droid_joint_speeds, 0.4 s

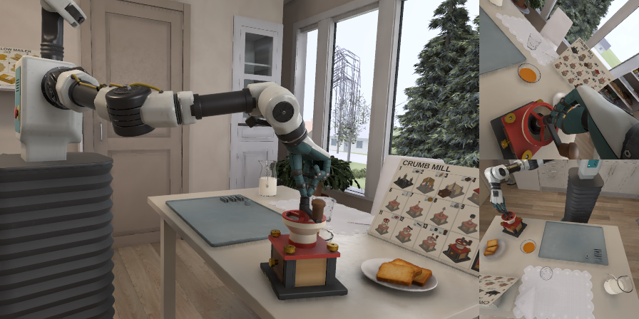R joints 21 77 60 90 -65 -37, 407 -725 978, 4 -5 -100, 100 5 4, 0, tips 15 40 125, 24 51 126, 7 51 126, -10 40 66, -22 39 60. Torso joints 327. Base. Camera -200 -1233 1143, 62 78 -12, 78 -62 3

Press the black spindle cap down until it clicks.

[0.05, -0.09, -0.08, -0.07, 0.01, -0.07, 1.00, 0.011, 0.076, -0.044, -0.013, -0.043, -0.020, -0.006, -0.040, -0.025, 0.000, -0.001, -0.006, 0.001, 0.000, -0.006, 0.000, 0.000, 0.000, 0.000]
